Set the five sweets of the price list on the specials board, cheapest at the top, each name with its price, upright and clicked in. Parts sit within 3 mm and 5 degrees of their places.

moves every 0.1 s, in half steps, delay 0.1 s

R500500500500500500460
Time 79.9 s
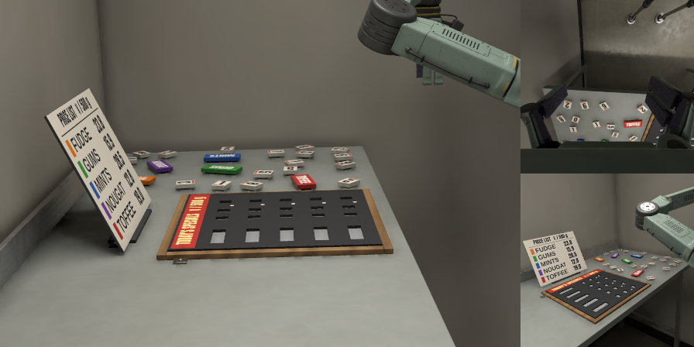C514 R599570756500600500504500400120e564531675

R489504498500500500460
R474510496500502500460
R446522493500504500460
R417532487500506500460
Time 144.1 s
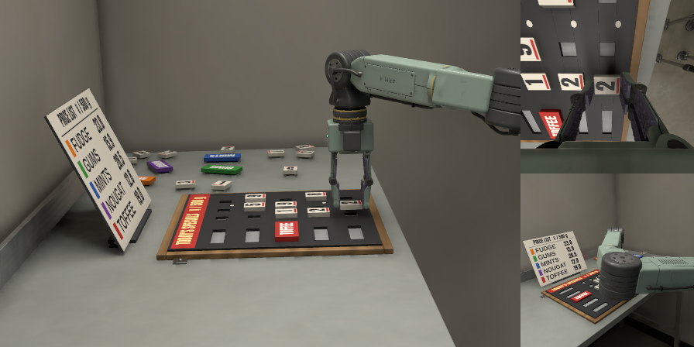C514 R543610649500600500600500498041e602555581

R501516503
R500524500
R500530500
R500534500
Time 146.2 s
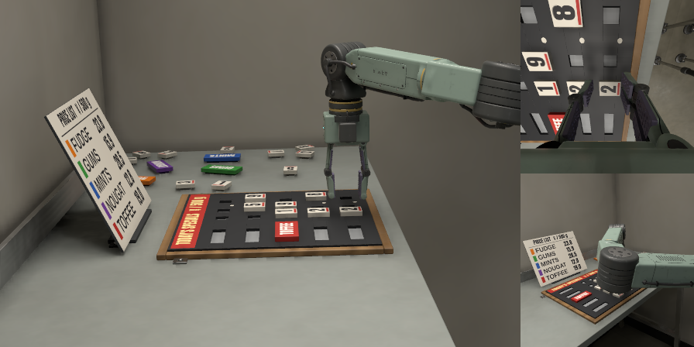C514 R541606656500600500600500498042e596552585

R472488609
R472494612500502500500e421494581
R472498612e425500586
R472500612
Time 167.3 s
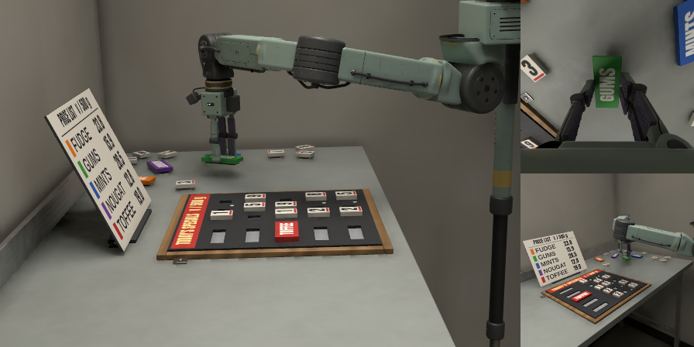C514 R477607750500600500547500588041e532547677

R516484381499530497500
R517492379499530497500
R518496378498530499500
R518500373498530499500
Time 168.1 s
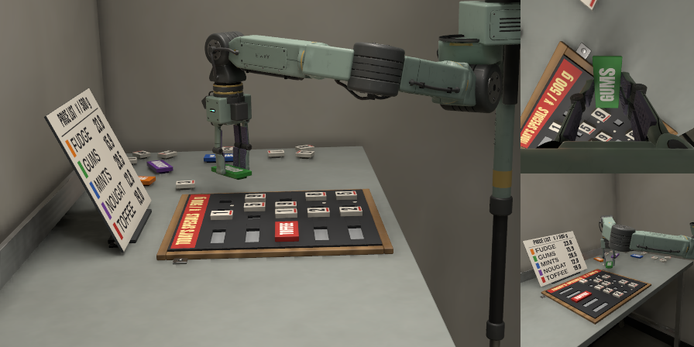C514 R485604698499600501580500560041e557549643

R518500378498530499500
R519500376500532500500
R518500378500532500500
R516502377498530499500
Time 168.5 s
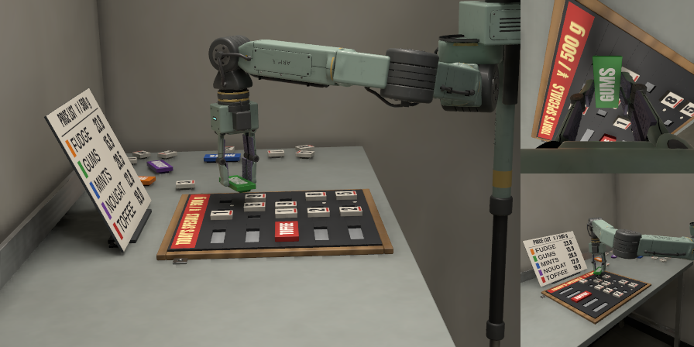C514 R489604672500600501592500540041e570551633

R518504378498530499500
R519508376498530499500
R518512378500530500500
R515516385500530500500
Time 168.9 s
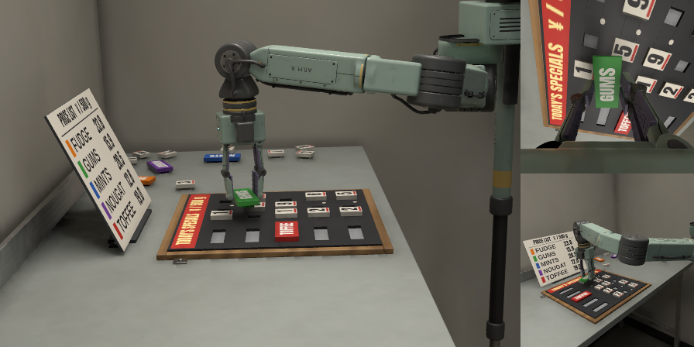C514 R492604646500600500598499519041e580554628

R513516401497526501500
R509518426497518501500
R507520450499512502500
R503514476500506500500
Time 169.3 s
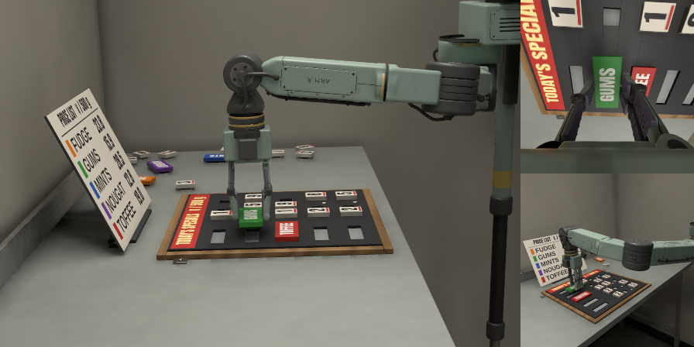C514 R496608624500600500600500501041e585556626

R500504493498502499500
hold
hold
R500506500
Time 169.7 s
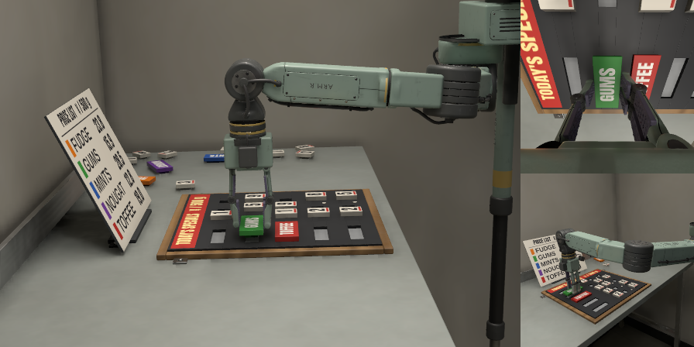C514 R496610621501600500600499498041e585557626

R500512500
R499516502
R501518503
R502528501
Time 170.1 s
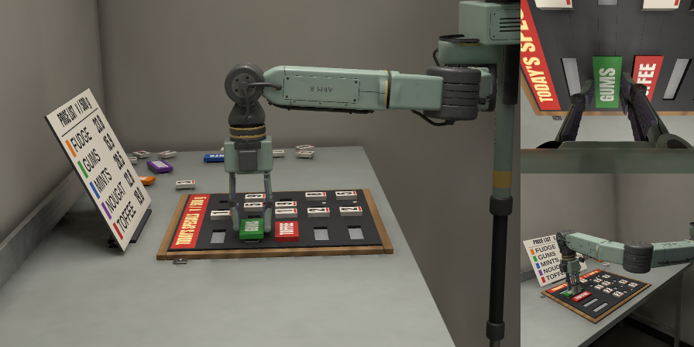C514 R496612621500600500600500498041e586558625

R500536500
R500542500
hold
R500522500
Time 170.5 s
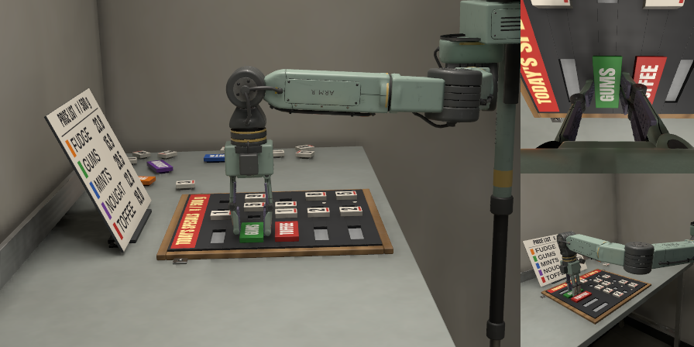C514 R496613621500600499600500498041e586559625

R500502500
R500496500
hold
hold
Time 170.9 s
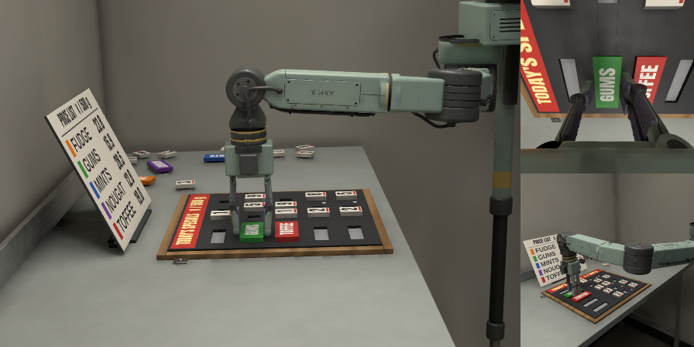C514 R496613621500600500600500498041e586559625

R499498502500500500510
R499498502500500500508
hold
R500496500
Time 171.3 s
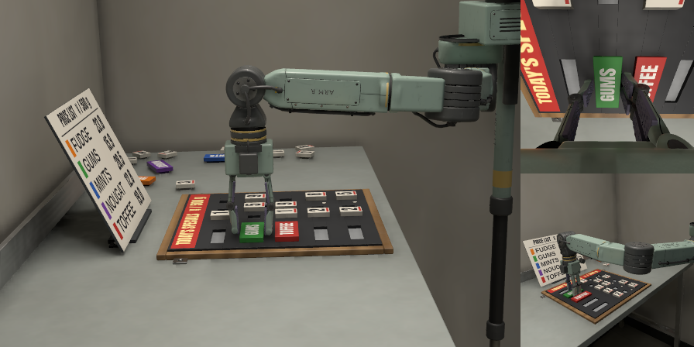C514 R496613621500600499600500498049e586559625

R501488498
R501476503
R501472517
R504474535500500500503e500494500
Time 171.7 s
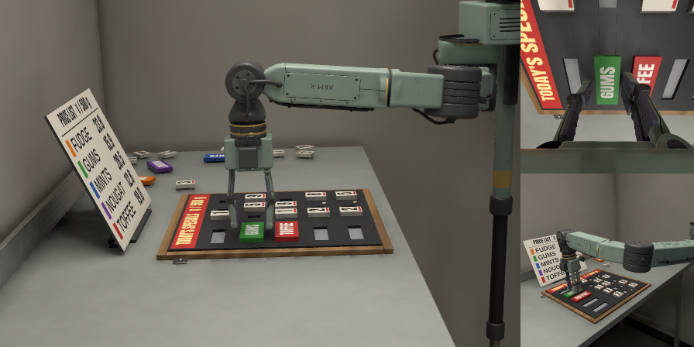C514 R496609622500600500600500498049e586557625

R506478564
R506482590
R508484610
R510490618501498498500
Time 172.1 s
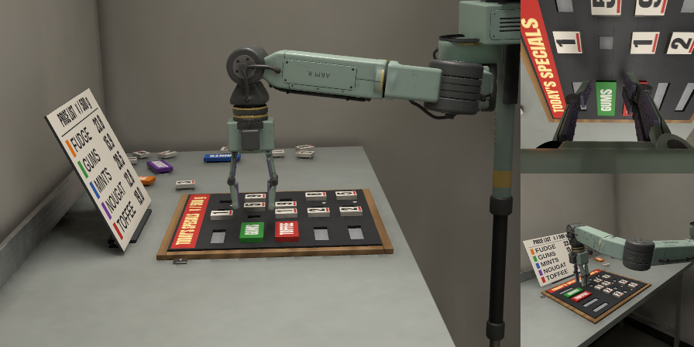C514 R497605637500600499600500498052e586555626

R512494624
R511498626503498499500
R509500625
R510500627
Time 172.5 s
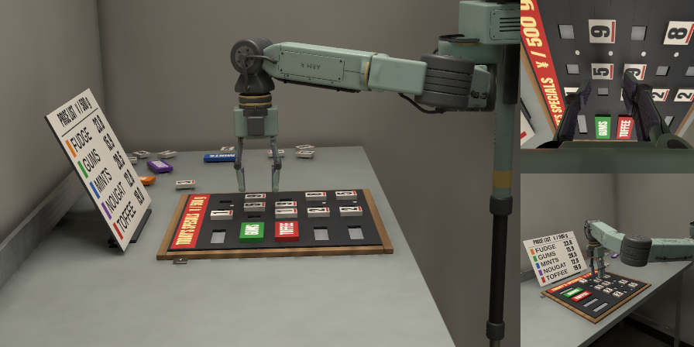C514 R499604663500600500600500500052e582553627

R510500623500498500500
R509500620
R509500620503498499500
R510500623503498499500
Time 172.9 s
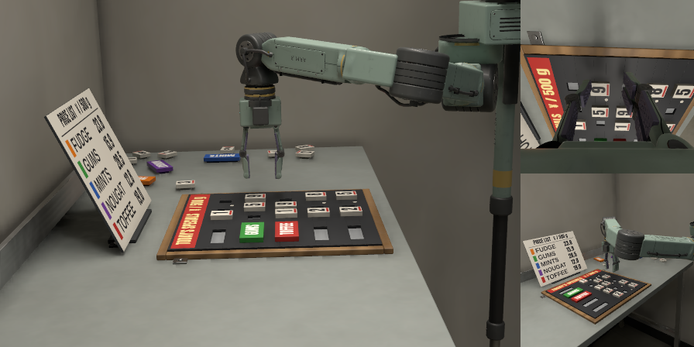C514 R501603690500600499600500501052e572551632

R510500623
R509502625
R509500625500498500500
R509500625
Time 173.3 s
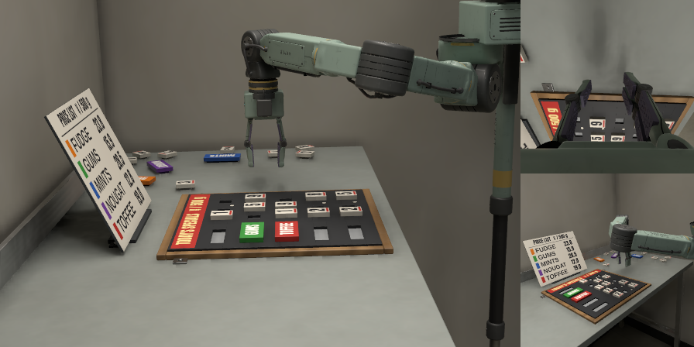C514 R503604716500600499600500502052e558548642

R511500626
R510500623503498499500
R510500623e437498588
R510500623e443500591
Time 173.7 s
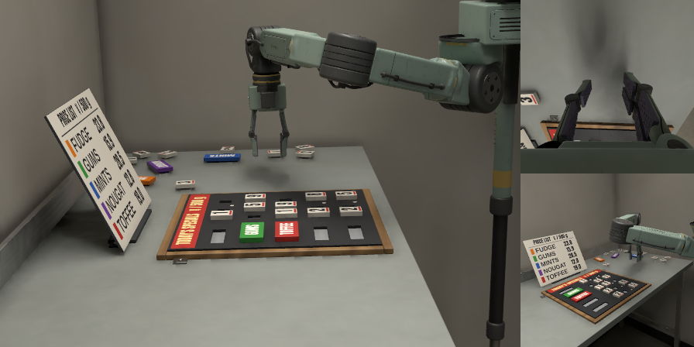C514 R505604743501600499600499503052e543545658

R509502625502500501500e447498599
R510502623502498501500e455496601
R511508626e460502605
R510512623e466506610
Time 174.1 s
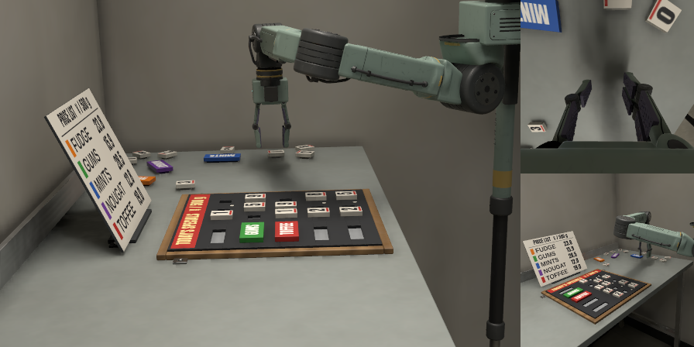C514 R508604769501600500600499504052e532545679

R510516616e474510606
R508516603502498501500
R505520578
R502520548
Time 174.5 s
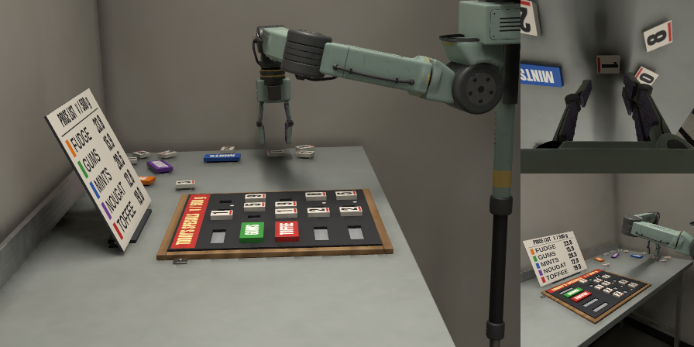C514 R510607793501600500600499505052e526546702

R500512523
hold
hold
hold
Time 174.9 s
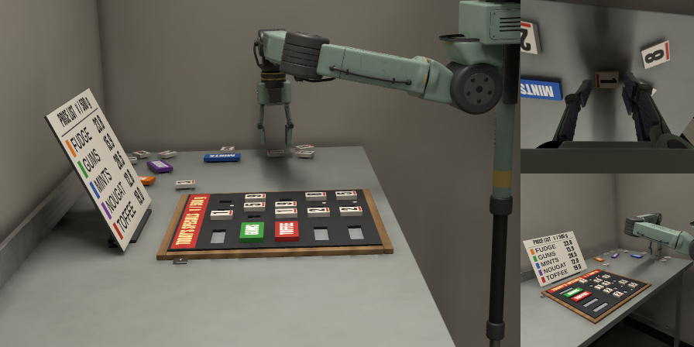C514 R510609797500600500600500505052e525548708

hold
hold
R500514500
R500526500500498500500
R500528500
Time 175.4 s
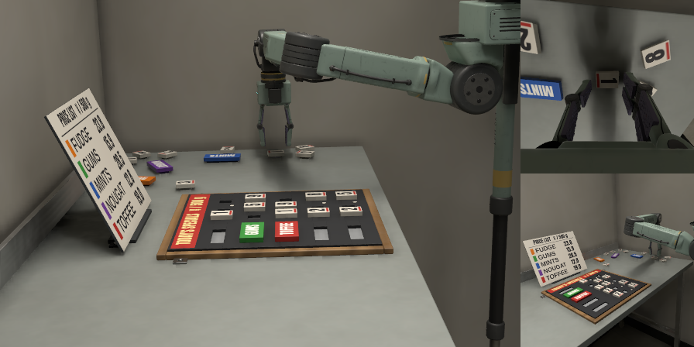C514 R510610797500600500600500505052e525548708

R500522500500500500481
R501512498
R500506500
R500502500
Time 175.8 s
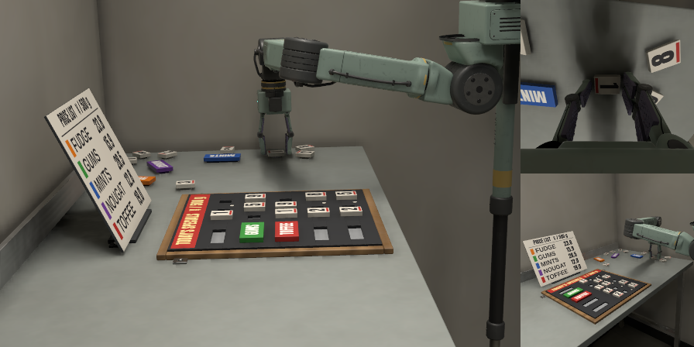C514 R510615797500600500600500506052e525550708

hold
hold
hold
hold
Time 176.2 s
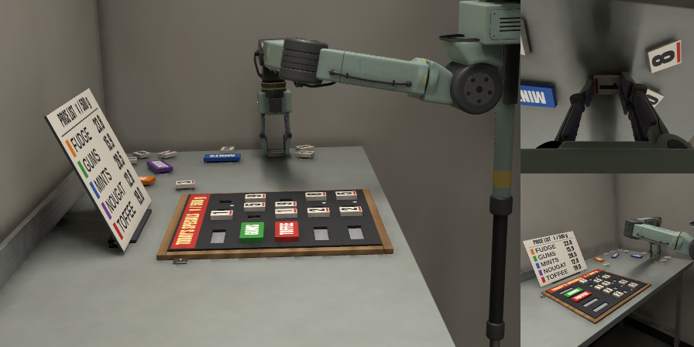C514 R510615797500600500600500506041e525551708

hold
R500484500
R499468497500498500500
R499462483500490500500
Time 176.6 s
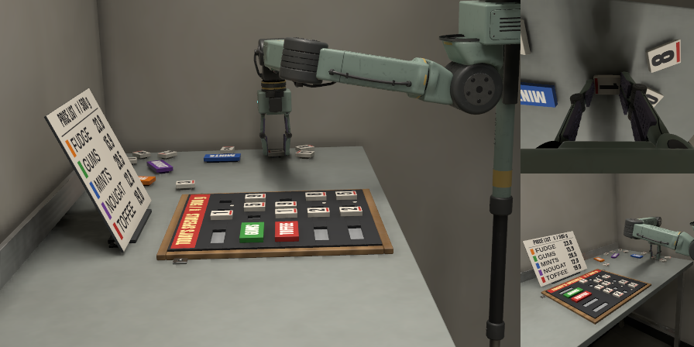C514 R510614797500600500600500506041e525550708

R497466466500480500500
R494472436500462500500
R491474410498446499500
R489480391498434499500
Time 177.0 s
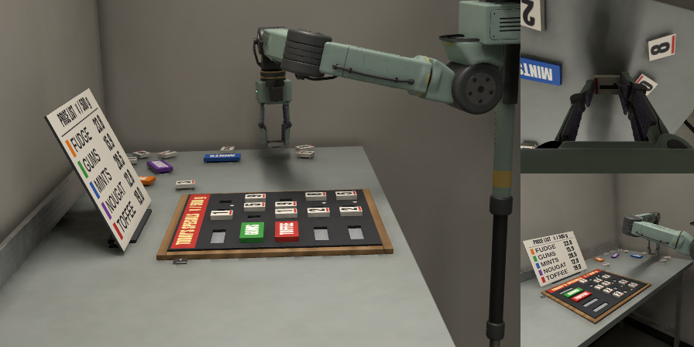C514 R509607790500600500598500521041e527545700

R488484381498428499500
R488492376500426500500
R489496379500428500500
R490500377498428499500
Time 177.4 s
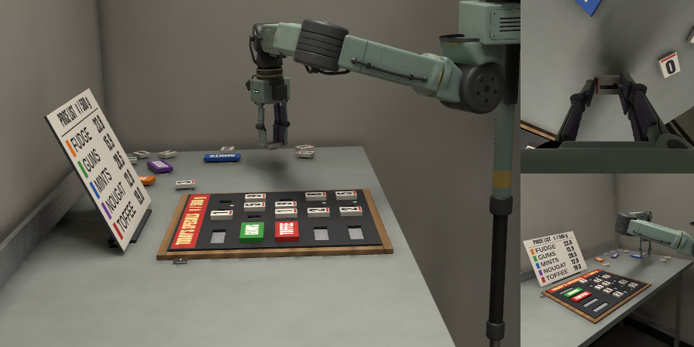C514 R507604765500600500575500566041e534540679

R489500379498428499500
R489500379498428499500e555512412
R489500379500428500500e555528416
R488502381500428500500e562514425
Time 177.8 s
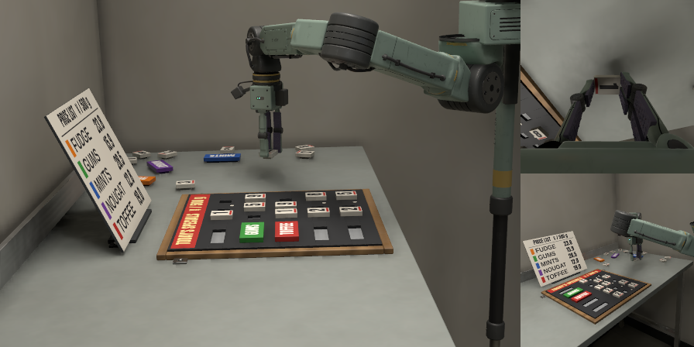C514 R505603739500600500530500595041e546538658

R487500378498426499500
R488500381498428499500
R488500381498428499500
R489500379500428500500
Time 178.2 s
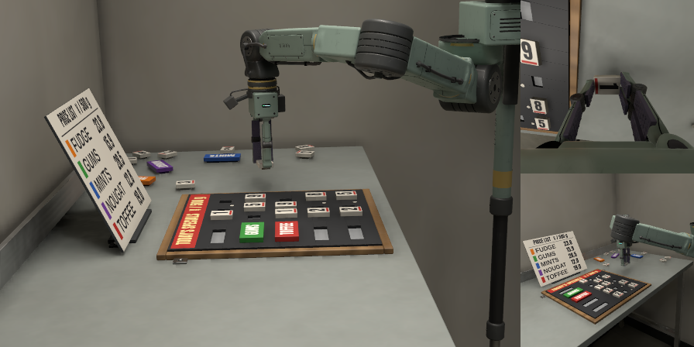C514 R502604713500600500477500597041e560539644

R490500382500430500500
R490502382498430499500
R488504381498428499500
R488508376497426501500
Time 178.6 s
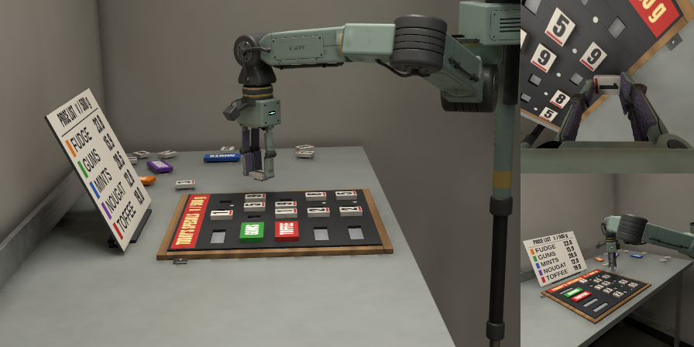C514 R500604687500600501430500572041e574537636

R488512381499430502500
R488516388499434502500
R490518401500440500500e520512486
R492520428498456499500e511514490
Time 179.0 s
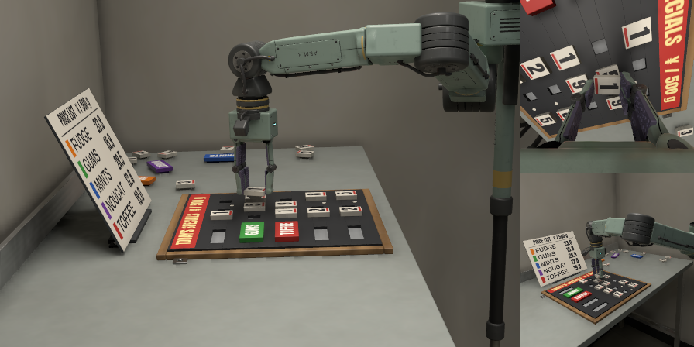C514 R497606661500600501403500526041e583537632

R496522453497470501500
R497514477497486501500
hold
hold
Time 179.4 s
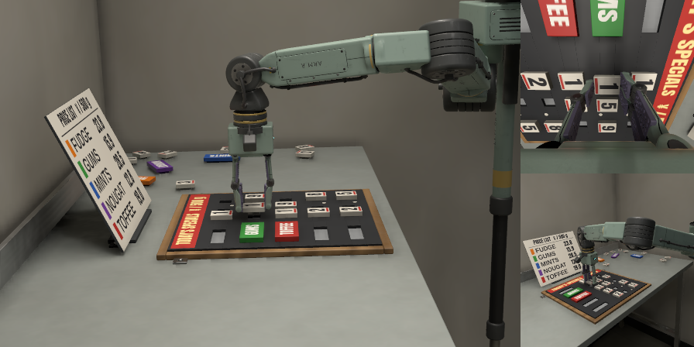C514 R496610650500600500400500502041e584539630

hold
R502506501
R502510501
R500514500
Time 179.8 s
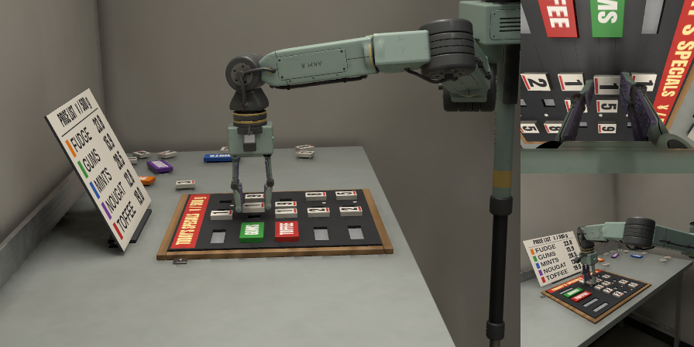C514 R496610650500600500400500502041e584539630

R499518502
R499528502
R500534500
R500540500
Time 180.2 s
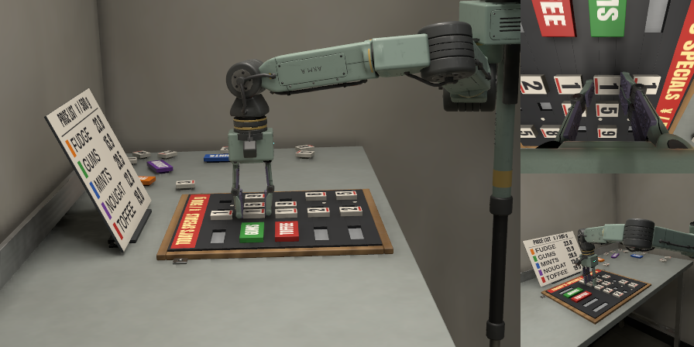C514 R496613650500600499400500502041e584541630

hold
R502520501
R502500501
R502496501
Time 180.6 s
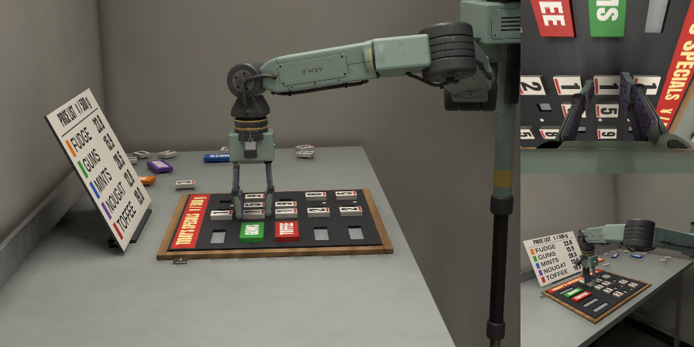C514 R496613650499600499400499502041e584541630

hold
R501496503501500498500
hold
R501496503501500498510
R502496501501500498508
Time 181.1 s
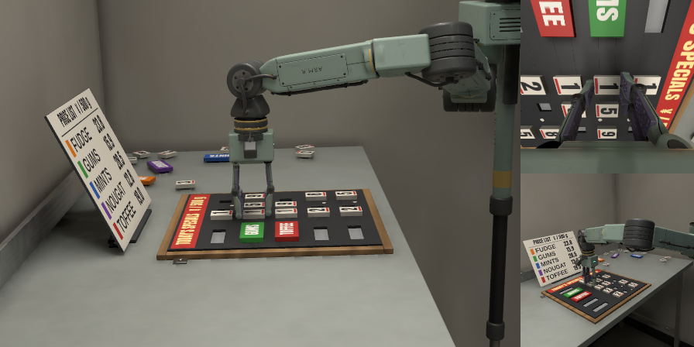C514 R496613650500600500400500502041e584541630

R502498501
R500500500
R498498499
R498486499
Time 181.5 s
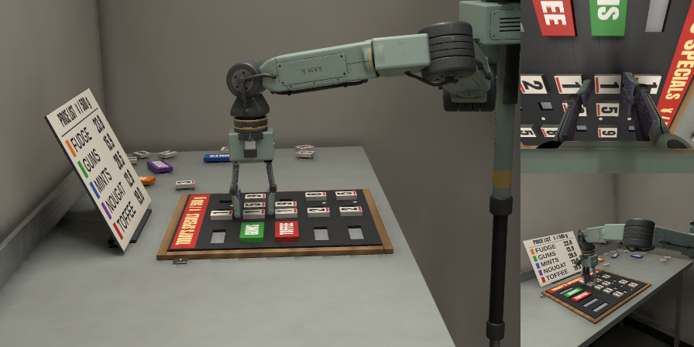C514 R497613650500600500400500502049e584540630

R501476503
R504472516500506500500
R508474533500514500493
R514478562500524500500e498492503
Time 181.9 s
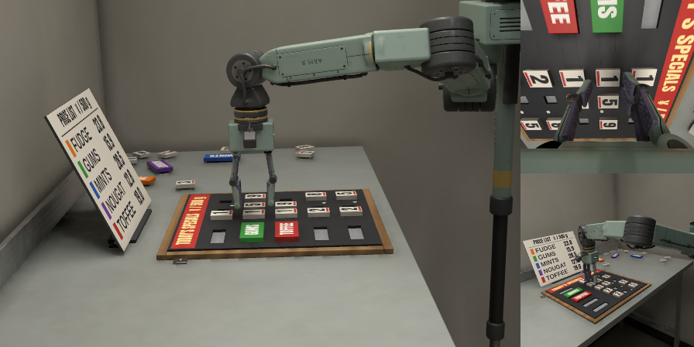C514 R497608652500600500400500505049e584538630

R520482587500534500500e492516498
R524486603500540500500e484518500
R525488613500544500500e474506508
R526492620501546498500
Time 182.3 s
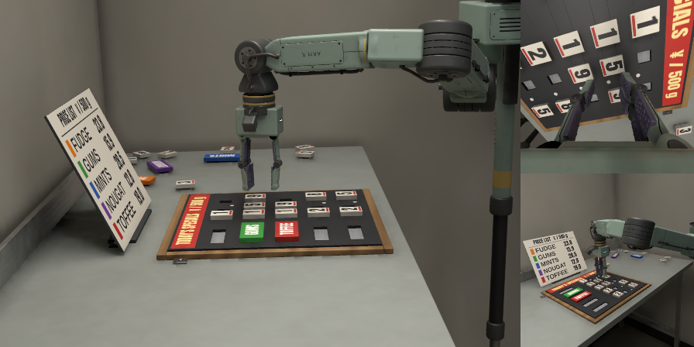C514 R501604671500600500405500530042e583539631

R527498619501546498500
R526500616501546498500
R527500614500544500500
R527500619500546500500
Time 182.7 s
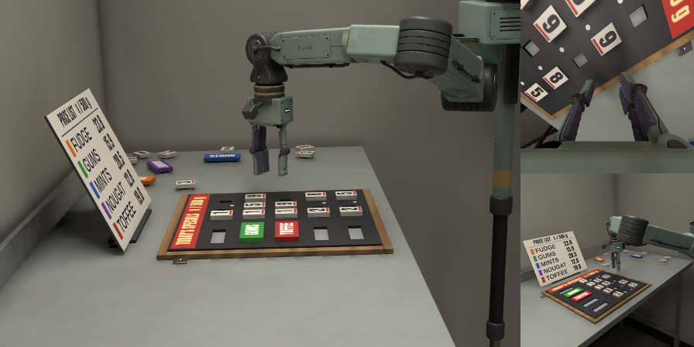C514 R507604697500600499421500561042e574538635

R527500619503546499500
R527500619503546499500
R527500619501546498500e430506554
R527500619500546500500e428508562
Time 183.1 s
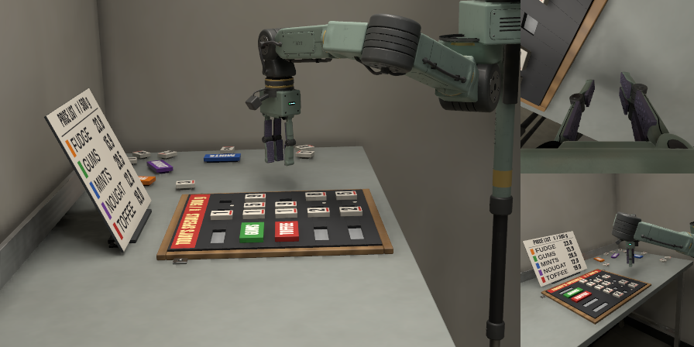C514 R513604722500600500445500584042e562537643

R528502617502546501500
R528500617503546499500
R526500616501544498500
R526502616500544500500
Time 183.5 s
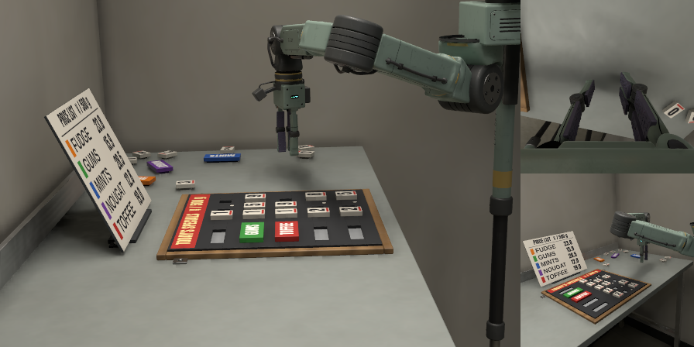C514 R518604747500600500477500597042e546538658

R524504615502544501500
R526506616502546501500
R526510616500544500500
R525516610501542498500
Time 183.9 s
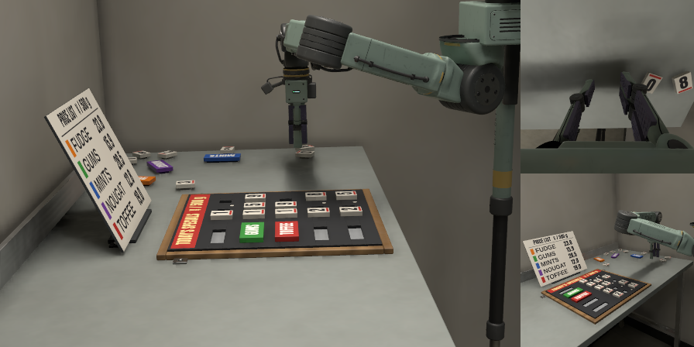C514 R524605772500600499510501599042e534539680

R523518598503538499500
R514520569502528501500
R510518546502518501500
R504512521502508501500
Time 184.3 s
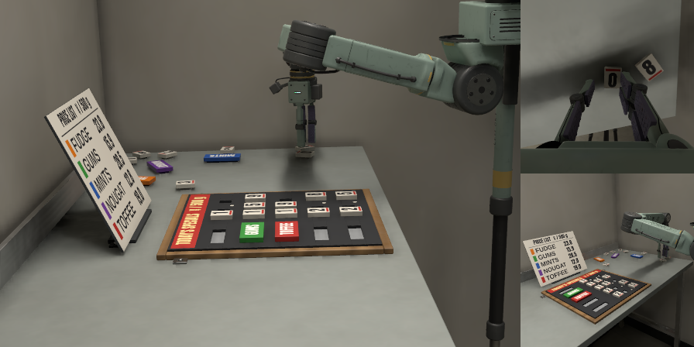C514 R528609791500600499535501594042e528542700

hold
R500500500
R500500500
R500502500e497510498
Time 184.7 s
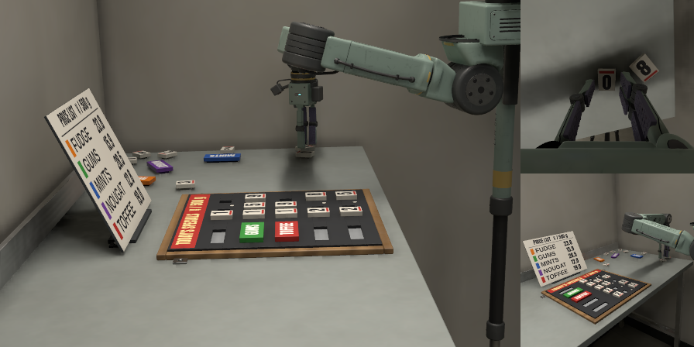C514 R528610792500600500536500593042e527543702

R501514498500502500500
R501524498
R500526500
R500520500500500500481
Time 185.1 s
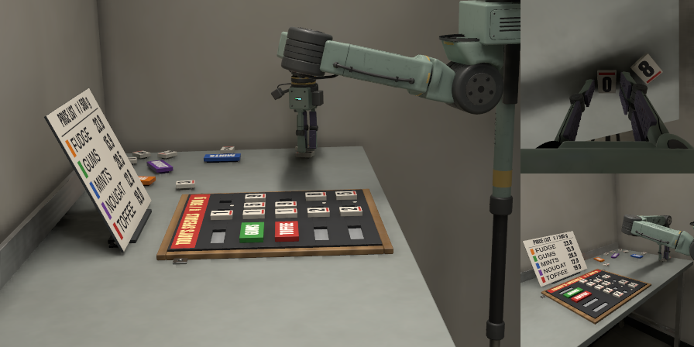C514 R528613792500600500537500593042e526545702

R498512499
R498506499
hold
hold
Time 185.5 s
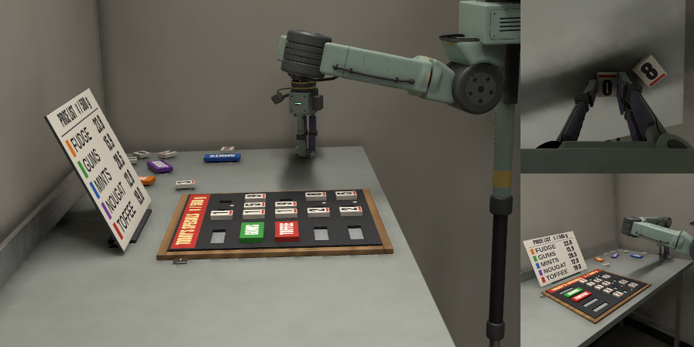C514 R528615792500600500537500593032e526546702

R500486500
R499470497500502500500
R499464486500510500500
R497466470500520500500
